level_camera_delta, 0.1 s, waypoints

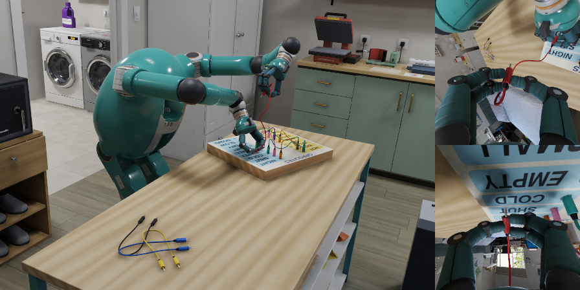R 188 630 1606, 41 76 -50, 77 1 64, 4, tips 0 -12 129, 12 9 130, -12 9 130. L 202 390 1608, -43 67 -60, 58 72 39, 3, tips 0 12 129, 12 -10 132, -12 -5 131. Base. Camera 705, 2 35 94, 100 -6 0

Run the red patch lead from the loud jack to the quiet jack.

R501509500500500500496t500513492i500488493m500487492 L500500500500500500497t500495496i500510494m500501499 B500500500
